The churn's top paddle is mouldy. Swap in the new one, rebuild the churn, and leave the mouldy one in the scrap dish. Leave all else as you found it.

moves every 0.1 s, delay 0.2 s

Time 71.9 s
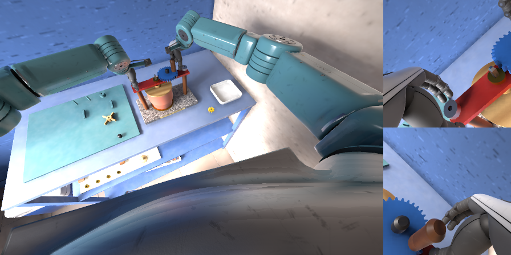C561 R480603395500600501455499589045t518518624i524578625m507578625e546549325 L434603363500600499546499411048t515485624i524422625m507422625e400545284

R510501495499518500500t498498500i500496500m500496500 L500500501500519500500t500496500i500504500m500504500e488496493
R502500498500527500500i500496500m500496500 L499500500500527500500t499496500i500504500m500504500
R499499499500518500500i500496500m500496500 L498500500500518500500t499496500i500504500m500504500
Ri500496500m500496500 Lt500496500i500504500m500504500
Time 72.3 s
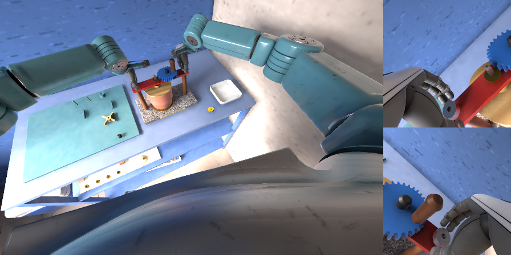C561 R487604390500600500466500594038t516520624i524573625m507573625e555550325 L434603363500600499535499406038t516480624i524428625m506427625e397544282

R502501501500501499500i500496500m500496500 L502501500500501500500t500496500i500504500m500504500
Ri500496500m500496500 L501500500t500495500i500504500m500504500
Ri500496500m500496500 Lt500495500i500504500m500504500
R499499500500493500500i500496500m500496500 L499500500500493500500t500500499i500504500m500499500
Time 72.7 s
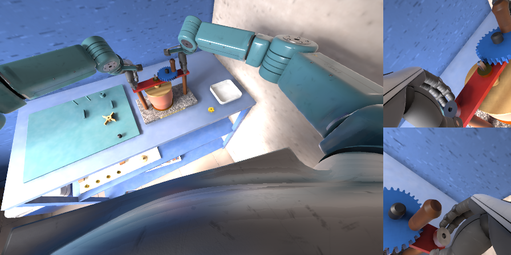C561 R487603390500600500481500598036t515517624i524568625m507568625e553550325 L434603363500600500519500402028t515475624i524433625m506432625e395543281

R500500500500476500500i500501500m500496500 L500500500500476500500t500498499i499500500m500501500
R501501500499461500500t500504500i500499500m499500500e517496501 L500500500500461500500t501487497i499504499m500505498e526501515
R501499500500464501500t501512499i499496499m499497499 L500498500500463500500t501480495i498508498m499509497
R500496500500473501500t501521496i499490497m499493497 L500496500500473500500t501479494i499510497m499510496
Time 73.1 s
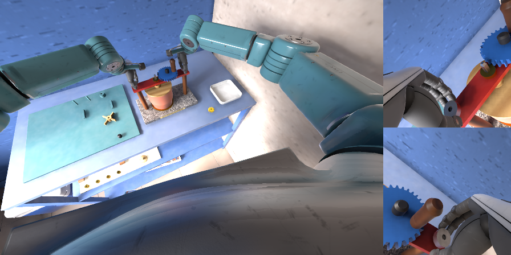C561 R487603390501600500467500594033t515516624i524565625m507564625e555550325 L434603363500600499534499406025t515474624i524435625m507433625e397544282

R499495499500479500500t502524493i498487496m500489495 L499495500500479500500t502478493i498511497m499511496
R500495499500481500500t502519494 L500495500500482500500i498511496
R500496500500488500500t502521494i498485496m500488496 L500497499500488501500t502478492i498511496m500511495
R500498500500495500500t502520494 Lt501476492i498512496m500512496
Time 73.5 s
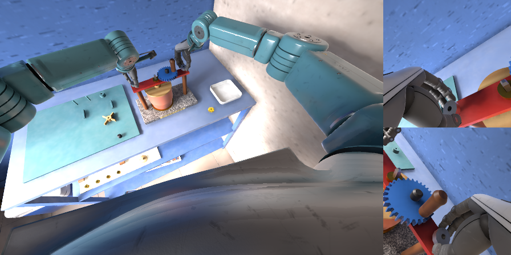C561 R487602390500600500430500571021t515527623i524564625m506562624e558549325 L434602363501600499571499430021t516471624i524436625m506435625e407544287

hold
R500500499t502521493 Lt501475491m500512495
Rt503520494i497487495m499490495 L500499500t501477492
R500494499t502518495i497488496m499491496 L499493500t501479493i499511497m500511496
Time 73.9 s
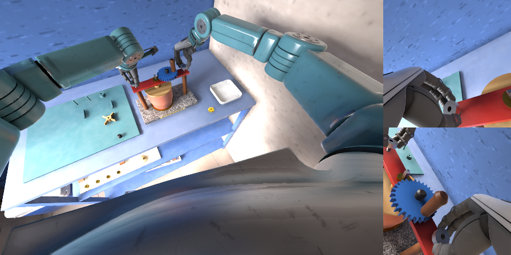C561 R487601390500600500422500563020t515526623i525562626m507561625e557549325 L434601363500600500578499438020t516471624i523436625m506435625e410544289

R501487499t502516495i498489496m499492496 L499487499t501481494i499509497m500510496
R509483500500502500500t502515496m500493497 L495487491500502500500t501482494m500509496
R518484502500505500500t502514497i498490497 L490491481500505500500t501483495i499508498e474491489
R530493504500507500500t502514497i498491497m500494498e526493498 L482499471500507500500m499509497e462496480
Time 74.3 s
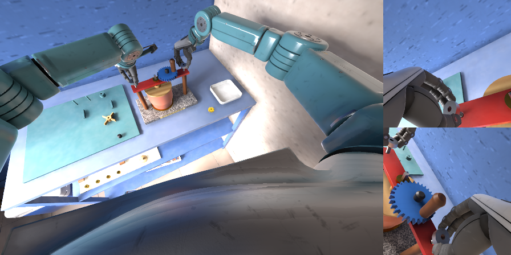C561 R487599390500600500422500563020t515526624i524562626m506561625e558548326 L433598363500600500578500438020t515471624i524436625m507435625e409543288

R538505504500508500500 L477508464500508499500t501484495i499507498e457502473
R534523504500509500500m500495498 L476518461499509499500m499508497
R524539503500509500500 L478526463499509500500
R515548502500509500500t502514497i499492498 L481535470500509500500
